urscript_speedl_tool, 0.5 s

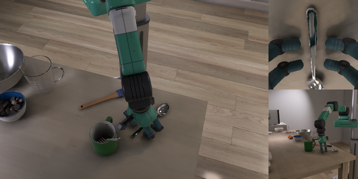R 36 758 450, 11 99 10, -69 0 73, 33, tips 18 -24 131, 18 24 131, -18 24 131, -18 -24 131. Camera 763, 0 78 63, 100 0 0

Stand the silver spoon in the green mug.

speedl(in_tool([0.001, 0.000, 0.005, 0.00, 0.00, 0.00]), a=5)
rq_move(189)
set_thumb([0.000, 0.000, 0.000])
set_index([0.000, 0.000, 0.000])
set_middle([0.000, 0.000, 0.000])
set_ring([0.000, 0.000, 0.000])
